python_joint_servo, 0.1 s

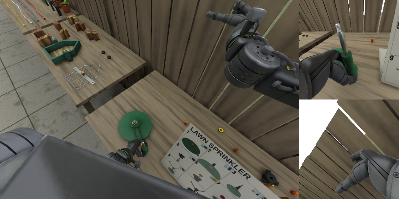R joints 81 39 -77 125 -2 -76 169, 568 -33 600, 68 73 1, 73 -68 5, 81, tips 13 -10 103, 18 89 104, 3 90 105, -11 90 102, -24 88 86. L joints -42 8 -13 117 3 -27 37, 267 103 71, 13 -50 -86, -97 -26 0, 31, tips 13 -16 104, 20 -59 105, 5 -60 105, -8 -33 50, -18 -33 45. Torso joints 911. Base. Camera 119 23 769, 52 18 -83, 33 -94 0
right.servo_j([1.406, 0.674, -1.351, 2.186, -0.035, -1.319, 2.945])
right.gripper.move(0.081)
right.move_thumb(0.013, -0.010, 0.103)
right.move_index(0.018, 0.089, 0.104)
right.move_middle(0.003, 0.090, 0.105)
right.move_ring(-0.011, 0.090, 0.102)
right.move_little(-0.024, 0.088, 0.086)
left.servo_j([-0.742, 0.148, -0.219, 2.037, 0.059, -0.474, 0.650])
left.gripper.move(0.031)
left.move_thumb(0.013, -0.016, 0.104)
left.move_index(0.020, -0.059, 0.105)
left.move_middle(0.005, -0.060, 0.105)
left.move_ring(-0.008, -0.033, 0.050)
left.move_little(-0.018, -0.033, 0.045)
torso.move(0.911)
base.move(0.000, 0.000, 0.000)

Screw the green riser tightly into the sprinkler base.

right.servo_j([1.406, 0.674, -1.352, 2.187, -0.036, -1.320, 2.946])
left.servo_j([-0.636, 0.174, -0.139, 2.067, 0.000, -0.602, 0.861])
left.gripper.move(0.016)
left.move_thumb(0.014, -0.033, 0.100)
left.move_index(0.019, -0.051, 0.103)
left.move_middle(0.005, -0.051, 0.102)
left.move_ring(-0.008, -0.034, 0.049)
left.move_little(-0.017, -0.033, 0.044)
